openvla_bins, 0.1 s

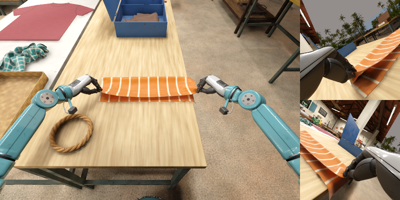R 223 -47 676, -40 22 89, -32 -94 9, 0, tips 11 50 122, 20 39 121, 3 51 127. L -236 -49 677, 40 21 89, -32 94 -8, 0, tips 13 -43 123, 21 -48 125, 4 -46 125. Base. Head 0 52. Camera 563, 0 -61 -79

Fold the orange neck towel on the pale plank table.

128 129 129 129 128 128 1 128 128 128 128 128 128 128 128 128 128 129 128 128 128 128 0 128 128 128 128 128 128 128 128 128 128 128 128 128 128
